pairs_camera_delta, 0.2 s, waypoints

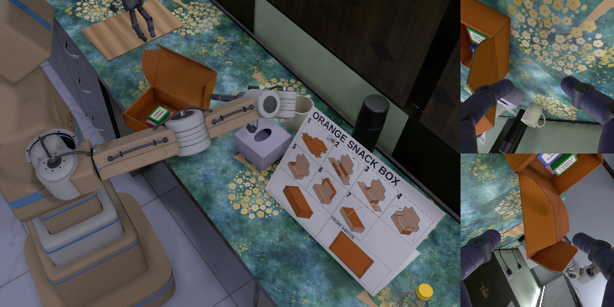R -14 -162 1394, -63 -15 76, -77 -1 -64, 72, tips 0 -45 146, 0 44 147. L -275 -396 1602, 40 87 30, 27 -42 87, 47, tips 0 32 146, 0 -32 147. Base. Camera 2006, 0 -60 -80

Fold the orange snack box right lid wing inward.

R: position x=-1 y=+0 z=+1 rotation rx=+0.0 ry=+0.2 rz=+0.1 thumb thumb_x=+0 thumb_y=-1 thumb_z=+0 index index_x=+0 index_y=+0 index_z=+0 | L: position x=+0 y=+0 z=+0 grip=+1 thumb thumb_x=+0 thumb_y=+0 thumb_z=+0 index index_x=+0 index_y=+0 index_z=-1 | base forward=+0 left=+0 turn_left=+0.0
